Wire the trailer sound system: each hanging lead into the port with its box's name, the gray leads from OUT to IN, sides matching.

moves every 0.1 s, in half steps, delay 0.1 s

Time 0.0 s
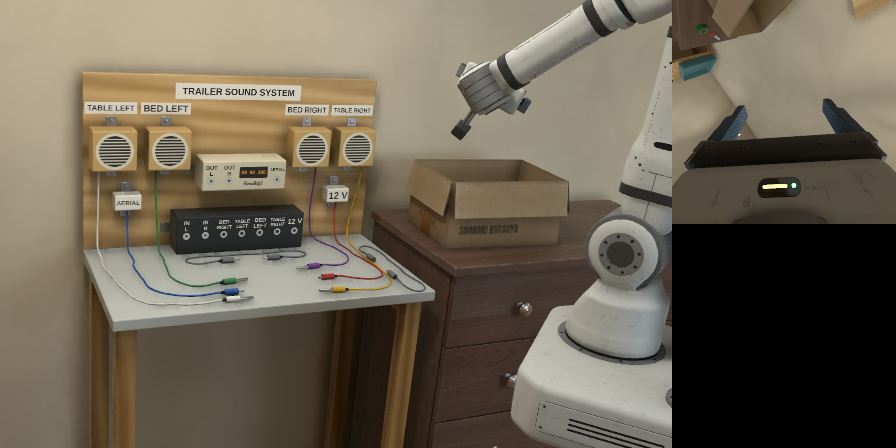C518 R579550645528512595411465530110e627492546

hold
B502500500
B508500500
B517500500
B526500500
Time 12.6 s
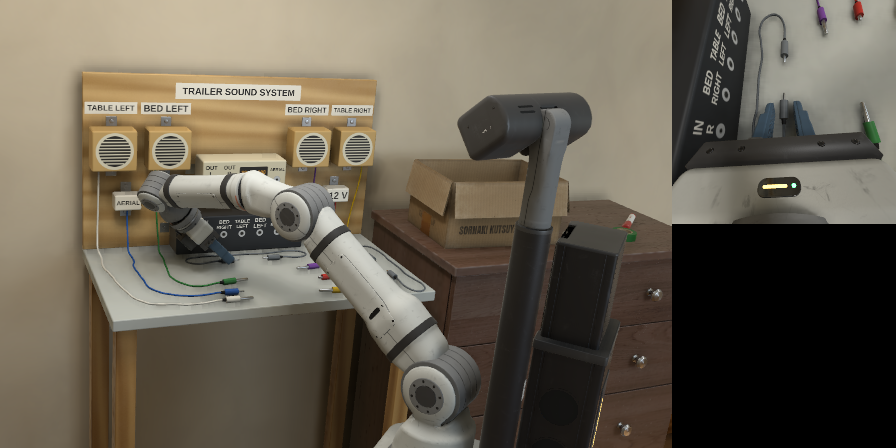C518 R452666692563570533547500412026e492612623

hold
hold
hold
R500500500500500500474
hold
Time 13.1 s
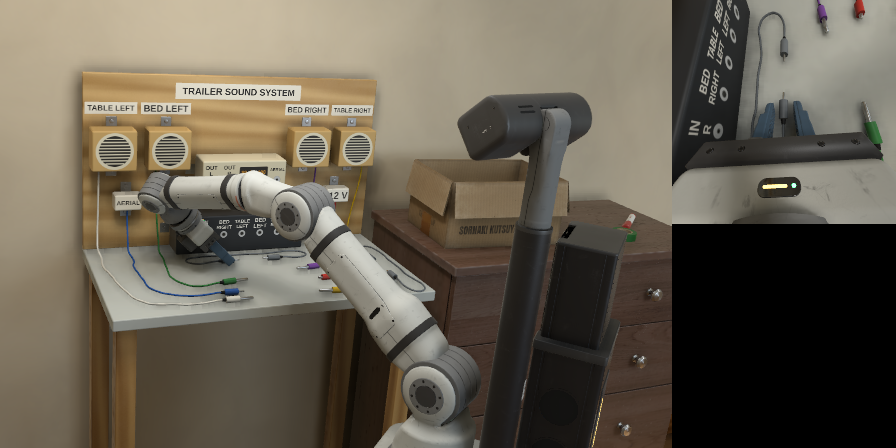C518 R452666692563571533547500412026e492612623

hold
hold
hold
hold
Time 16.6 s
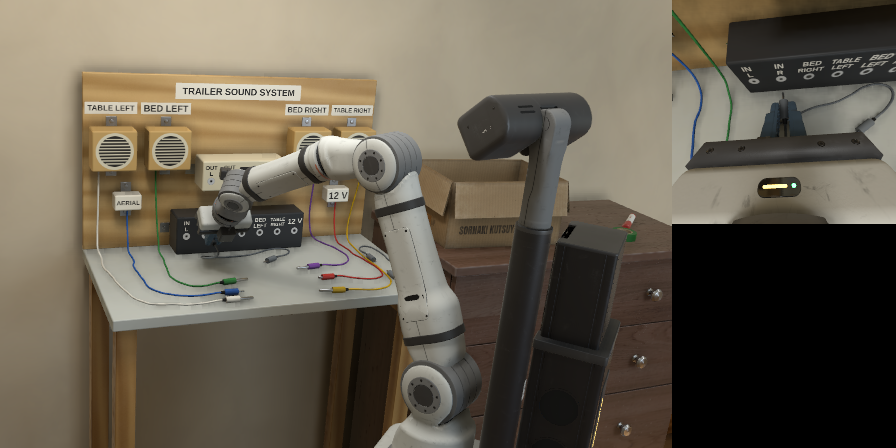C518 R442657693471571564591500541012e527580604

R493502513
R486504523
R486504528
R491500519
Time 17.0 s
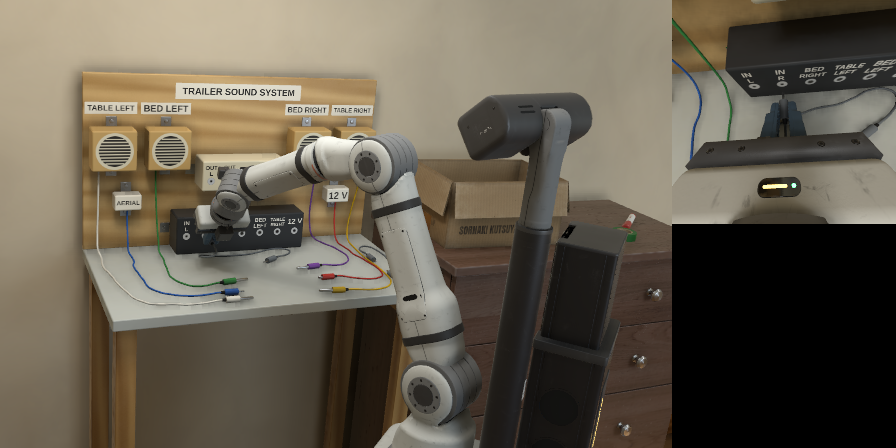C518 R440657696471572564591500541012e526581605

R496498514
R495500512
R497498509
R497498509
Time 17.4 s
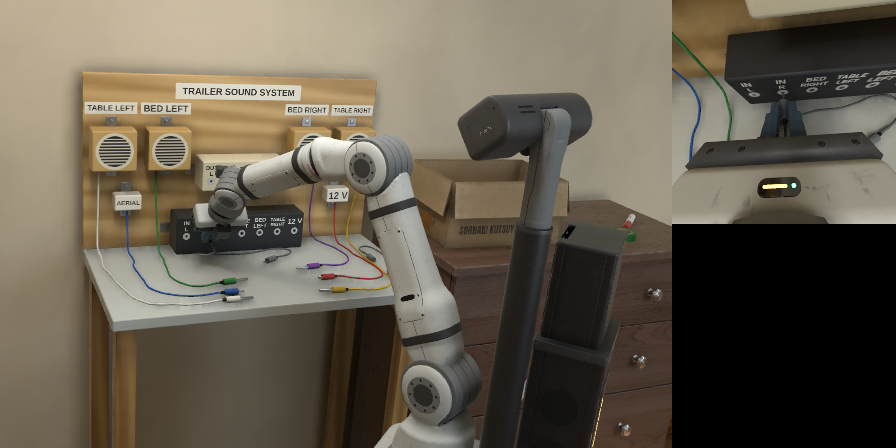C518 R439657699471571564591500541012e524582607

hold
hold
hold
R497500509
R495500516
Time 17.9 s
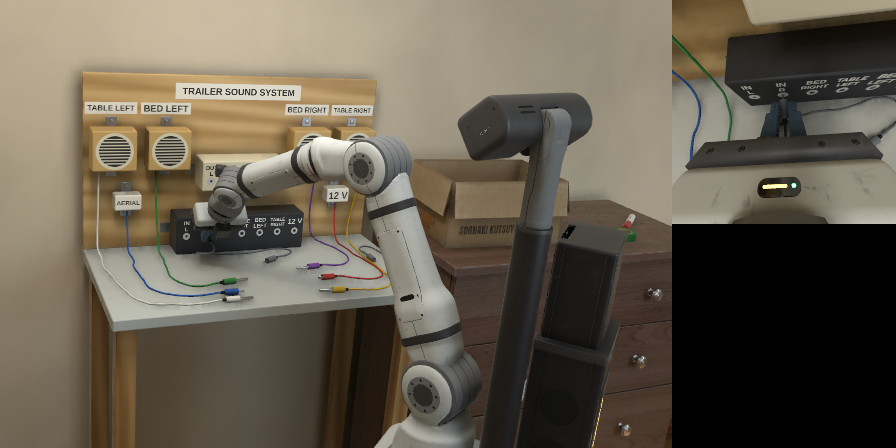C518 R439657700471572564591500541012e524583608

R492500521
R492500521
R491500526
R491500524
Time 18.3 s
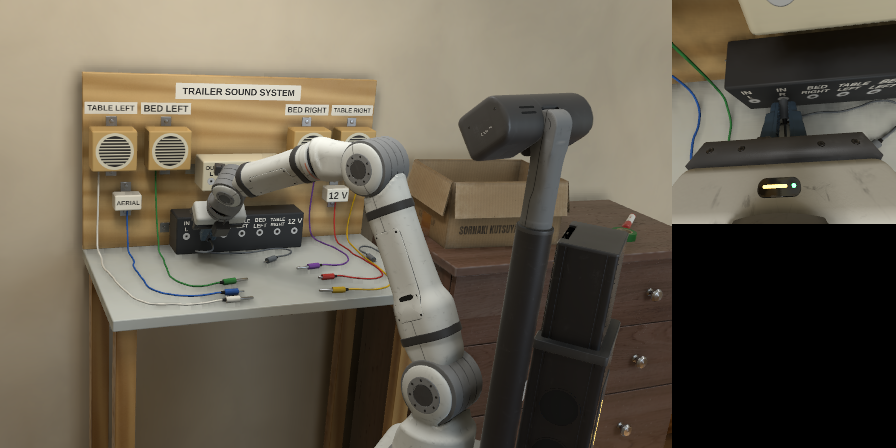C518 R438657702472572563591500541012e522584609

R491500524
hold
hold
R495500516
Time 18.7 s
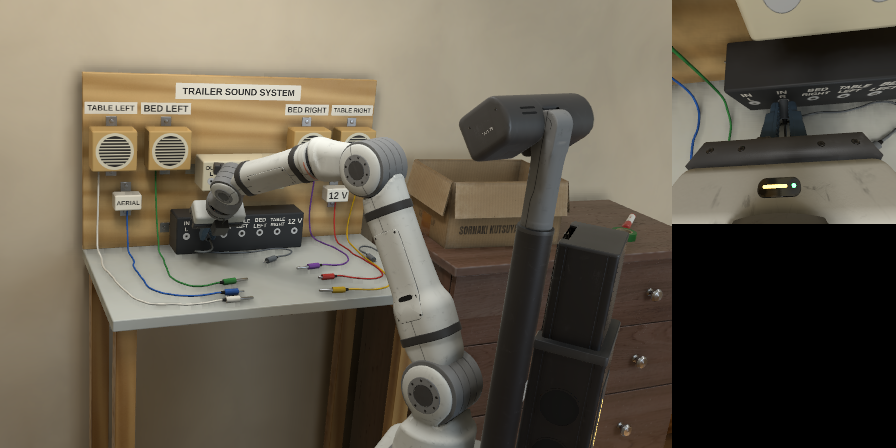C518 R438657702472573562591500541012e522584610

R499500509
R501500502
R503500497
hold
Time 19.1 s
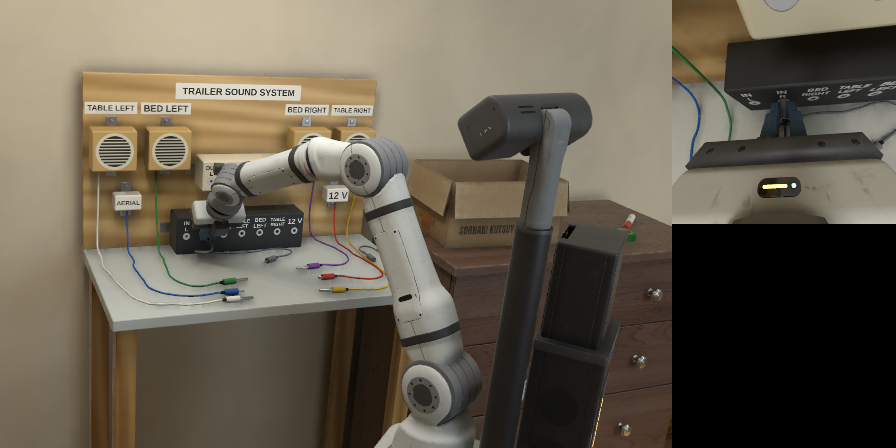C518 R438657702472572563591500541012e522584609

hold
R503500497500500500516
hold
hold
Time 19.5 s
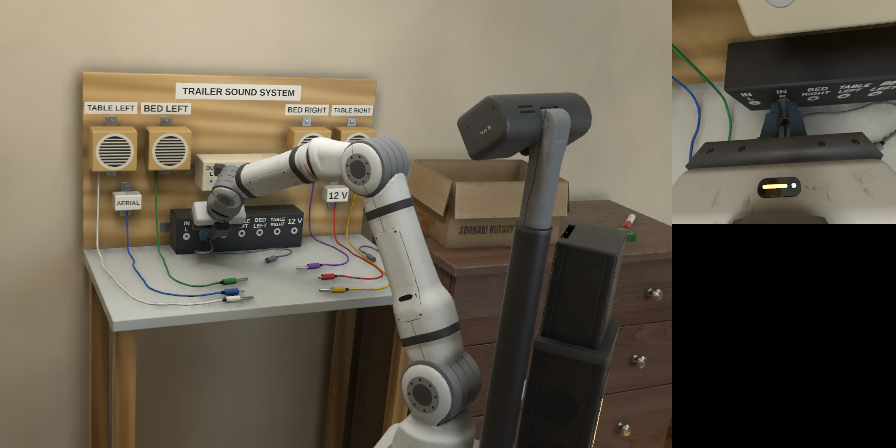C518 R438657702471571564591500541012e523584609

hold
hold
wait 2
R498498501
R499494498
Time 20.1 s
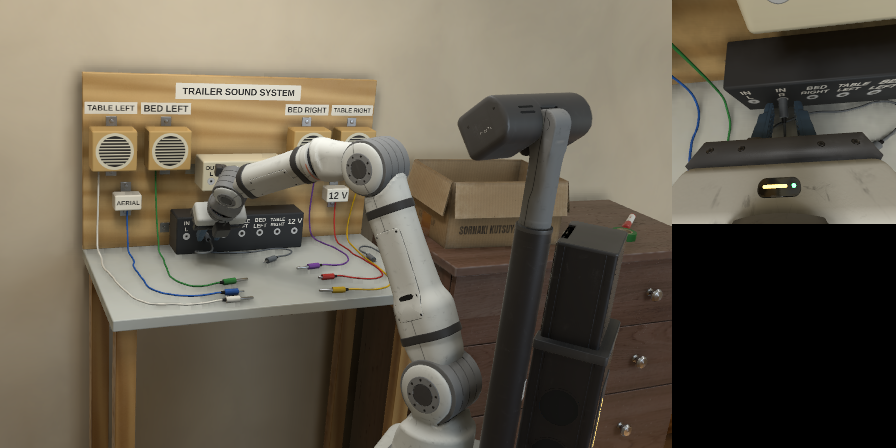C518 R438657701471571564591500541028e523583609

R505480484497498499500
R515464468495492497500
R526448454494482495500
R536446453494474495500
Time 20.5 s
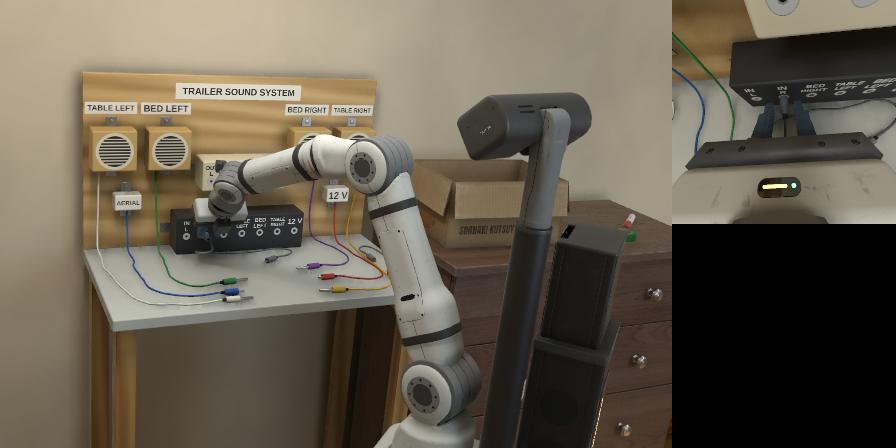C518 R439654698470573562590500543028e525582607

R539462469494466495500
R536484489496462495500
R535502504499458496500
R535504504501458496500
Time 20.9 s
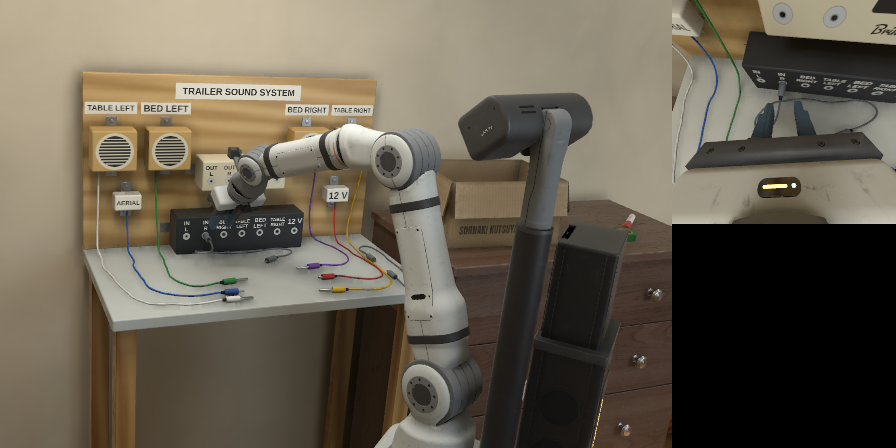C518 R447646692460576552579499562028e536577601

R537506505501458496500
R535508504499458496500
R535506504499458496500
R535504504501458497500
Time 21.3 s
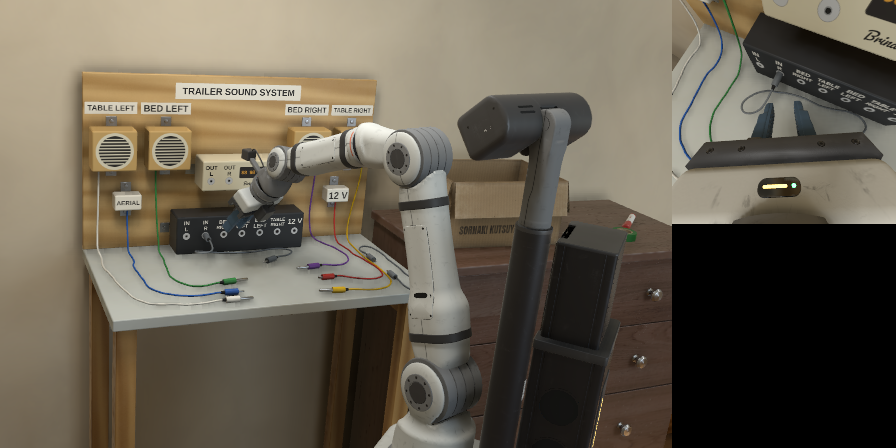C518 R454648693449577539558498581028e540576602

R534504502501458497500
R536506501501458497500
R535506504502460499500
R537506503503460501500
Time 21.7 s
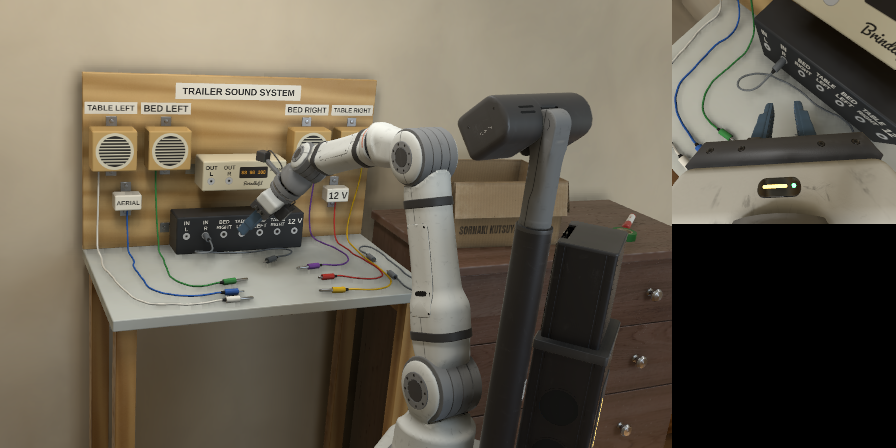C518 R461648694441578523532497595028e543576605

R537506503501458502500
R537506503501458502500
R537506503503458501500
R539506503503460503500
